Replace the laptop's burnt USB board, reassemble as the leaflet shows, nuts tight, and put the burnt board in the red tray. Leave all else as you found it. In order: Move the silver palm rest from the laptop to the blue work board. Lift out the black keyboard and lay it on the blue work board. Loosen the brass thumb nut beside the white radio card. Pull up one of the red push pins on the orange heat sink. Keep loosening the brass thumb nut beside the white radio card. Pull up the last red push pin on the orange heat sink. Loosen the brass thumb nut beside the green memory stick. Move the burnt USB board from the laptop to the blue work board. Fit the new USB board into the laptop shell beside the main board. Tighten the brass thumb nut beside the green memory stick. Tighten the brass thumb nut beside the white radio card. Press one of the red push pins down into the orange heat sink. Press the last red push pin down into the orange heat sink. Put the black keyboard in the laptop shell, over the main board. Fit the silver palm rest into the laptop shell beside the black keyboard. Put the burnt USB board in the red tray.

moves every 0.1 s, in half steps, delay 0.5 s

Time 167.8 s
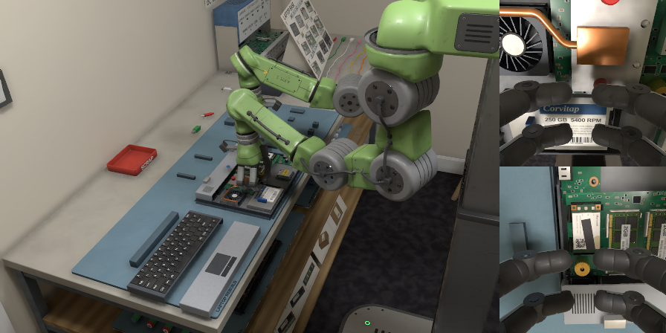C534 R493701588508600497460500408015t518485630i518515631m482516630r482485631e560658570 L491710542510599496540499592013t518513628i518484631m482485631r482515631e539661490

R485498459498474504500t500488507i500515508m500515508r500485508 L483450467500494500500t500515505i500486508m500486508r500514508
R481500448500466504500 L472468450500478500500t501500503i500491507
R480500443499464506500 L462490434498464499500t501491501m500496503r500504503
R476502441497462505500m500501501 L452500418498458499500
R475502443497462505500 L445500409500458500500t500496499
R477502444497462505500 L444500407500460500500
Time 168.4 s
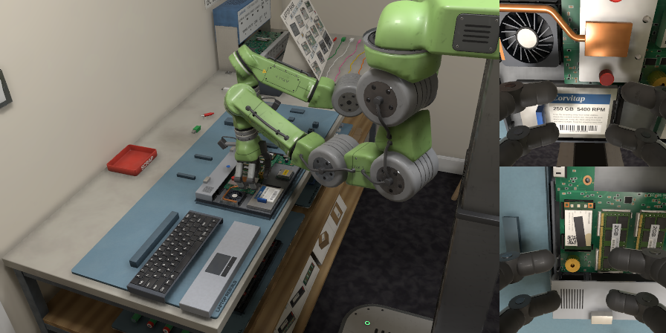C534 R492699585507600496467499406043t518470632i518529632m482529632r482471632e559657568 L491705540511599495540500592054t518541636i518471632m482471632r482529632e539657490

R477500444496462507500t500498501 L444500407497460501500
R480500443496462507500 L444500407497460501500
R479502444497464505500 L446500408499460502500
R479502444497464505500 L446500408499460502500
R477500444499462506500 L444500407497460501500
